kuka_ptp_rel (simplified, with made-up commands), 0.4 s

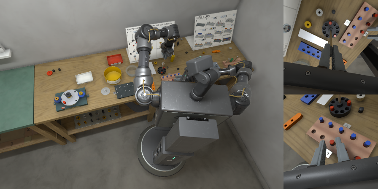R joints 77 31 -117 116 -7 -28 -100, 471 -14 60, 33 69 -64, 91 -42 0, 23. L joints 109 8 -116 82 -70 22 -72, 579 103 197, 0 0 -100, -82 -58 0, 7. Torso joints 746. Base. Camera -361 281 1244, 48 -1 -88, 7 -100 4

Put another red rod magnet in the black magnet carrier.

R: PTP_REL {A1 -0.37, A2 -0.92, A3 0.15, A4 -1.10, A5 0.03, A6 0.14, A7 0.11}
R: GRIP(25.2)
L: PTP_REL {A1 -0.01, A2 0.00, A3 -0.02, A4 -0.05, A5 0.01, A6 0.03, A7 -0.05}
L: GRIP(0.1)
